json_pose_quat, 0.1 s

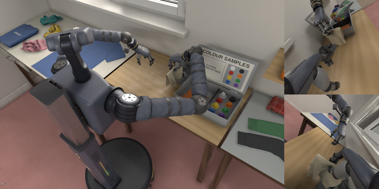R 558 -153 150, 1 14 -99, 5 99 14, 0, tips 16 42 123, 23 56 125, 6 56 124, -11 43 56, -22 42 51. L 540 64 122, 0 0 -100, -47 88 0, 60, tips 15 -9 125, 23 -84 125, 6 -84 125, -10 -40 66, -22 -39 60. Base. Camera -259 -649 1006, 47 47 -75, 61 -79 -11
{"right": {"position": [0.558, -0.153, 0.150], "rotation": [0.001, 0.024, 0.997, 0.069], "gripper": 0.000, "thumb": [0.016, 0.042, 0.123], "index": [0.023, 0.056, 0.125], "middle": [0.006, 0.056, 0.124], "ring": [-0.011, 0.043, 0.056], "little": [-0.022, 0.042, 0.051]}, "left": {"position": [0.540, 0.064, 0.122], "rotation": [0.000, -0.243, 0.970, 0.000], "gripper": 0.060, "thumb": [0.015, -0.009, 0.125], "index": [0.023, -0.084, 0.125], "middle": [0.006, -0.084, 0.125], "ring": [-0.010, -0.040, 0.066], "little": [-0.022, -0.039, 0.060]}, "base": [0.000, 0.000, 0.000]}

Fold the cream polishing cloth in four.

{"right": {"position": [0.558, -0.154, 0.149], "thumb": [0.018, 0.057, 0.116], "index": [0.022, 0.049, 0.122], "middle": [0.006, 0.050, 0.121], "little": [-0.021, 0.042, 0.051]}, "left": {"thumb": [0.015, -0.010, 0.125], "little": [-0.021, -0.039, 0.059]}, "base": [0.000, 0.000, -0.001]}
